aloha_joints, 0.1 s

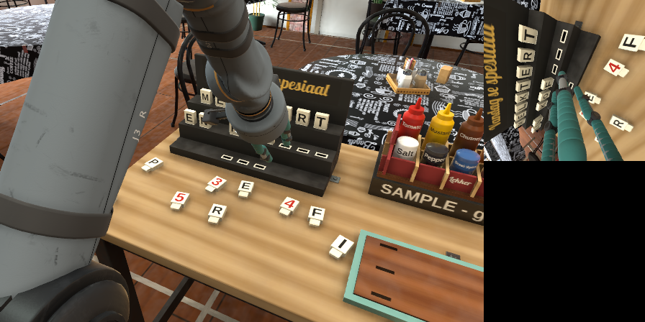R joints 28 -31 35 108 -2 -3 35, 746 -45 108, 63 3 -78, -37 -87 -34, 44. Torso joints 712. Base. Camera 153 -252 511, 74 35 -58, 43 -90 1
[0.491, -0.542, 0.617, 1.887, -0.028, -0.052, 0.613, 0.35, 0.712, 0.000, 0.000, 0.000]

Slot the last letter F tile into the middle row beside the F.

[0.751, -0.781, 0.668, 1.684, 0.006, 0.302, 0.364, 0.35, 0.712, 0.000, 0.000, 0.000]
